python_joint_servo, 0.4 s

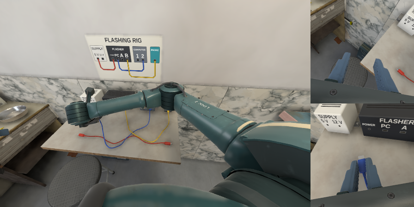R joints 81 2 -90 85 -147 88 91, 568 61 77, 75 -7 -66, -11 -99 -1, 15. L joints 70 83 -62 126 -119 62 46, 489 341 163, 73 -4 -68, -4 -100 1, 46. Torso joints 325. Base. Head -25 39. Camera 107 -37 439, 70 -33 -63, -43 -90 0
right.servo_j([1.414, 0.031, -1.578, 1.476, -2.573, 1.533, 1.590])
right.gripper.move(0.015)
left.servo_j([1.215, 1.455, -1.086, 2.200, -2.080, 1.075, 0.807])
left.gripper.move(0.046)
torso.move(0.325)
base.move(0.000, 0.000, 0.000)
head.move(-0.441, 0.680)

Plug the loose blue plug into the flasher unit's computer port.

right.servo_j([1.452, -0.087, -1.690, 1.142, -2.476, 1.585, 1.807])
right.gripper.move(0.000)
left.servo_j([1.216, 1.455, -1.085, 2.199, -2.078, 1.076, 0.805])
torso.move(0.324)
